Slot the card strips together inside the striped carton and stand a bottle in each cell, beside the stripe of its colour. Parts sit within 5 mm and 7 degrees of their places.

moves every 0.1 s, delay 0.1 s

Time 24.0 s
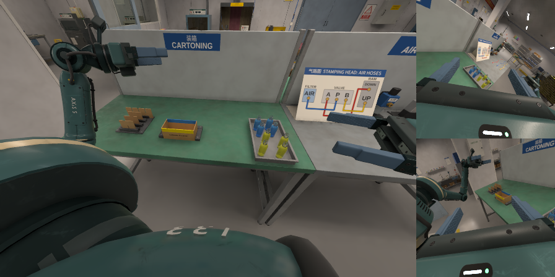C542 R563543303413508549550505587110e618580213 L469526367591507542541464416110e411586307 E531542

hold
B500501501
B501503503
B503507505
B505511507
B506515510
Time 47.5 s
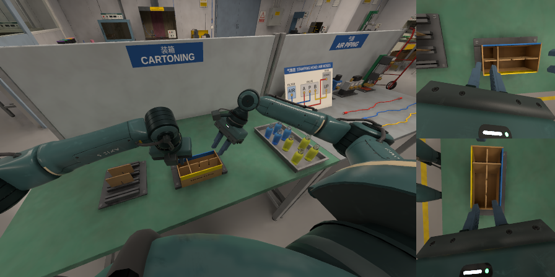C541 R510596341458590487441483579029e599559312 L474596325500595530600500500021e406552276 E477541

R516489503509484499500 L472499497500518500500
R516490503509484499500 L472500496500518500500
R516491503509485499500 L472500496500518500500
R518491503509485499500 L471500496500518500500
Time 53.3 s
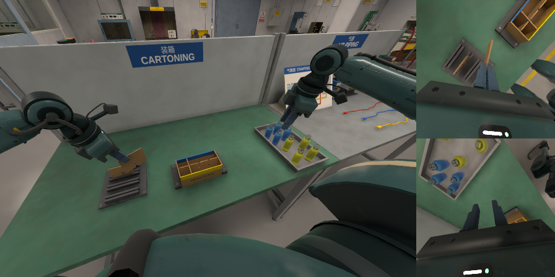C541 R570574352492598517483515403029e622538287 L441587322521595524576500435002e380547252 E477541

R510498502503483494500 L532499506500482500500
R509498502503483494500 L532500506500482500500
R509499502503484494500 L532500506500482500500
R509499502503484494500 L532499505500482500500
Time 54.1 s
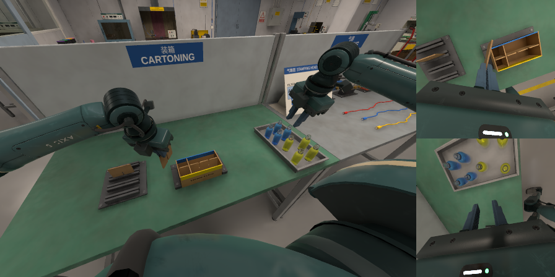C541 R579573354501597523536521409029e623536283 L469587326505595531599500484002e400545273 E477541

R510498502502484493500 L532500505500482500500
R510498502502483493500 L533500504501482500500
R510499502501483493500e502501497 L532501504501482500500
R509498502501484493500 L531503504500483500500
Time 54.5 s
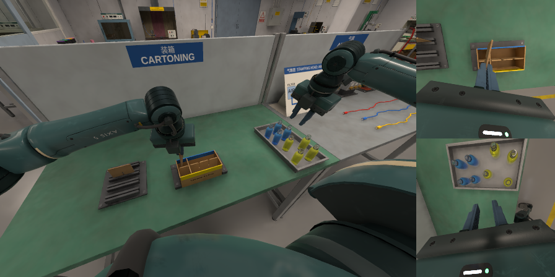C541 R583572355505596526560518422029e624535281 L483587328497595532599500511002e415544282 E477541

R509497502501484493500 L531505505500483500500
R510498502501484492500 L527508504500487500500
R509499502501484492500 L521510502500492500500
R508498502500484492500 L511510502500496500500
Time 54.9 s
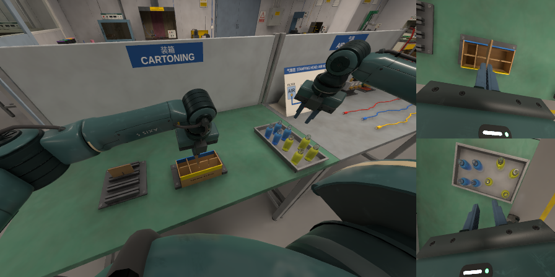C541 R587571356509595530579512439029e625534279 L495590329490595531595500531002e429545286 E477541

R510498502500484492500 L504507501
R512497502500484492500 L501504500
R512497502500485492500 L500502500
R508498502500490495500 L500501500
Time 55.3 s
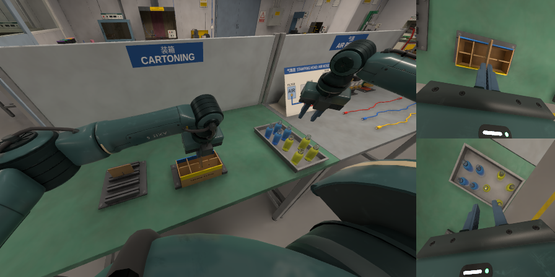C541 R592570357513594532592501460029e625533277 L496592330490595531595500532002e431546286 E477541

hold
hold
hold
L499503500
L499507501
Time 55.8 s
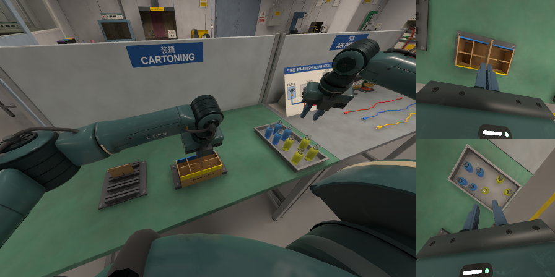C541 R593570357513594533593500463029e625533276 L496593330490595530595500532002e431546286 E477541

L499510501
L500511500
L500515500
L500519500
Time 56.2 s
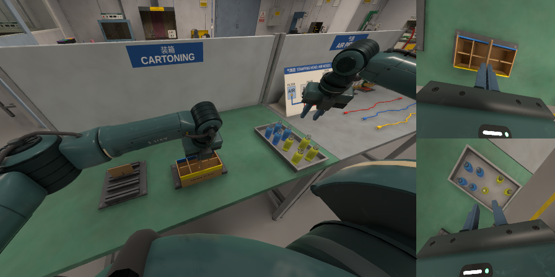C541 R593570357513594533593500463029e625533276 L496598330490595531595500532002e431548286 E477541

L500524500
L500527500
L500524500
L500519500
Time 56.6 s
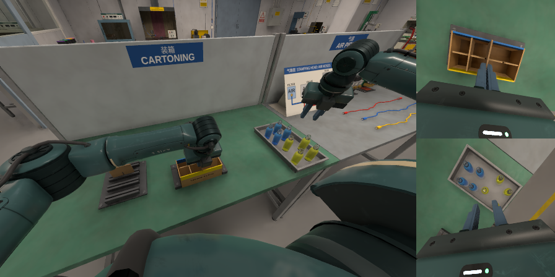C541 R593570357513594533593500463029e625533276 L496607330490595531595500532002e431553285 E477541

L500513500
L500508500
hold
hold
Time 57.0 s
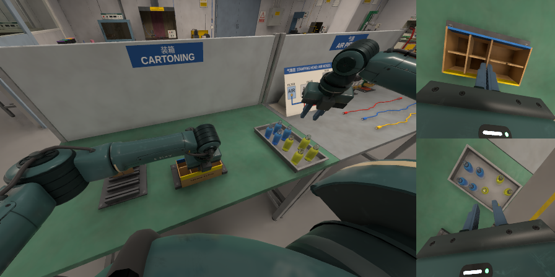C541 R593570357513594533593500463029e625533276 L496611330490595531595500532002e431555285 E477541

hold
L500501501500499500516
hold
L500500500
hold
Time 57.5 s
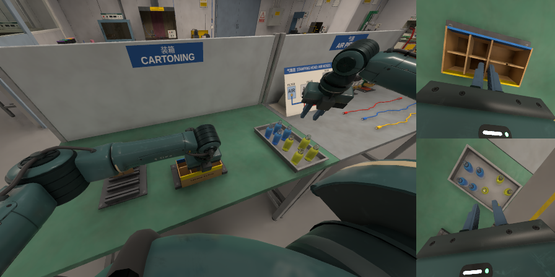C541 R593570357513594532593500463029e625533276 L496611330490595530595500532018e431555285 E477541

hold
hold
L500494500
L499486500500501500503
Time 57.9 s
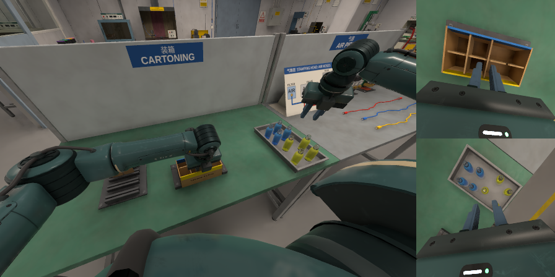C541 R593570357513594532593500463029e625533276 L496610330490595530595500532018e431555285 E477541

L495477500500504500500
L489471500500508500500
L480474500500513500500
L473482499500517500500
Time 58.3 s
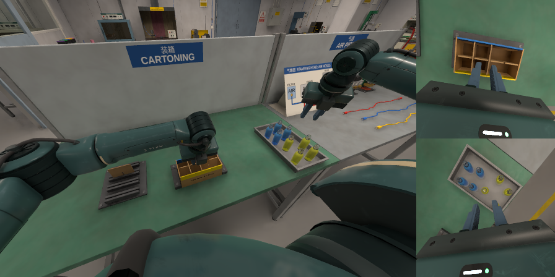C541 R593570357513594533593500463029e625533276 L491599330493595532598500521021e424549284 E477541

L469489499500518500500
L467494500500518500500
L466497500500518500500
L466499499500518500500
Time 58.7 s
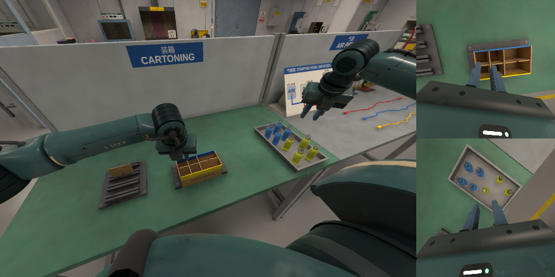C541 R593570357513594532593500463029e625533276 L477596330502594533600500493021e408547278 E477541

L466500498500518500500
L466501498500518500500
L466500499500518500500
L466500499500518500500
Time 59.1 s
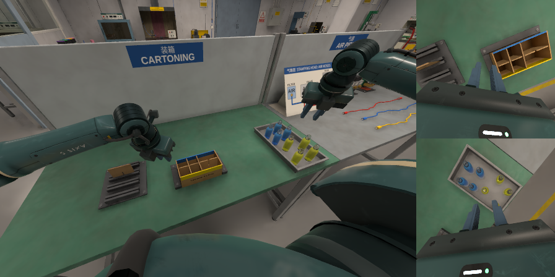C541 R593570357513594533593500463029e626533276 L462596329511594531594500467021e394548268 E477541

L466500498500518500500
L466500498500518500500
L466500499500518500500
L466500498500518500500
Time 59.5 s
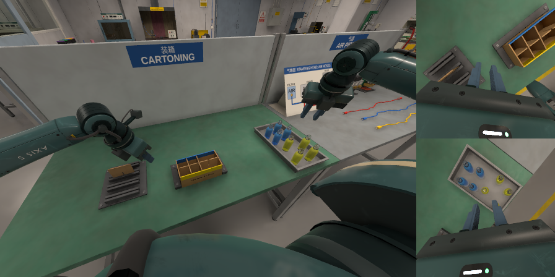C541 R593570357513594533593500463029e625533276 L447596329519594527582500442021e385548258 E477541

L466500498500518500500
L466500498500518500500
L466501498501518500500
L465502497501518500500
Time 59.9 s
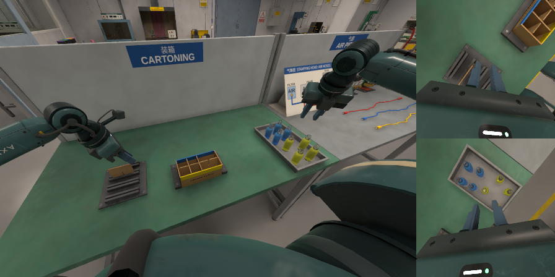C541 R593570357513594533593500463029e625533276 L432596328526594521563500423021e380549251 E477541

L466504497500518500500
L468506498500517500500
L472511498500514500500
L479514498500509500500e498501496
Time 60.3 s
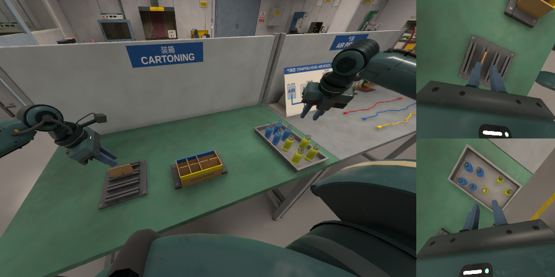C541 R593570357513594533593500463029e625533276 L418599328531594514543500410021e378550247 E477541

L489512499500504500500
L496507500
L500504500
L500503500
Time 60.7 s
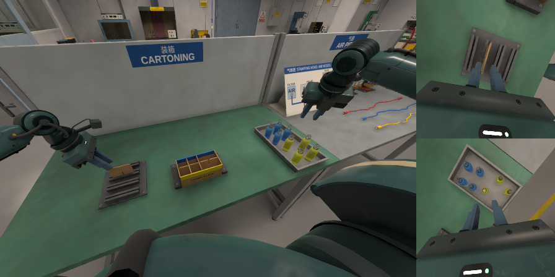C541 R593570357513594532593500463029e625533276 L415603327532594513540500408021e378551247 E477541

hold
hold
hold
L501505501500504501500
L501511503500507501500
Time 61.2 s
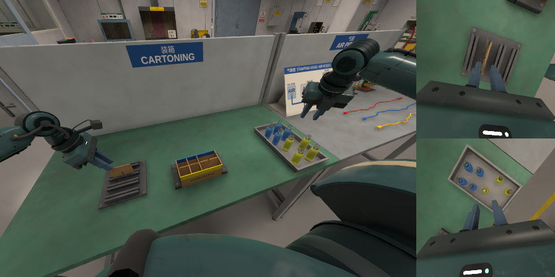C541 R593570357513594533593500463029e625533276 L415603328532594513539500408021e378551247 E477541

L500514502500505500500
L500514501500503500500
L500510500
L500506500
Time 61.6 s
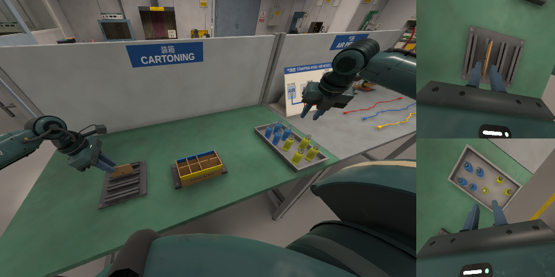C541 R593570357513594533593500463029e626533276 L415609328532594511532500405021e380553249 E477541

hold
hold
L500500501500500500479
hold
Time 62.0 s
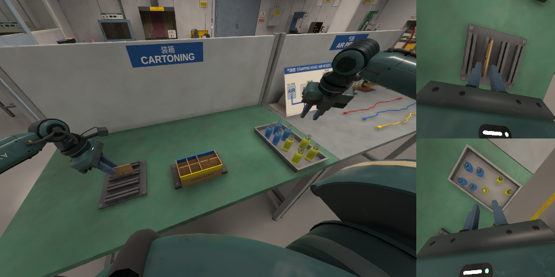C541 R593570357513594532593500463029e625533276 L415610328532594511532500405021e380554249 E477541

hold
hold
hold
hold
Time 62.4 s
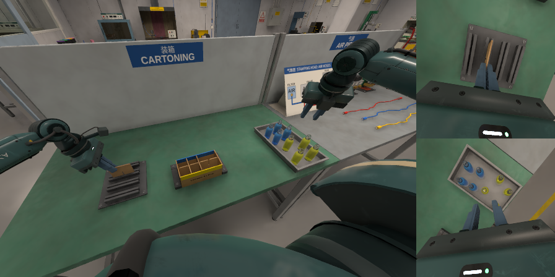C541 R593570357513594532593500463029e625533276 L415610328532594511532500405002e380554249 E477541

L500493500
L500485500
L500474500501499500500
L502466500501496500500
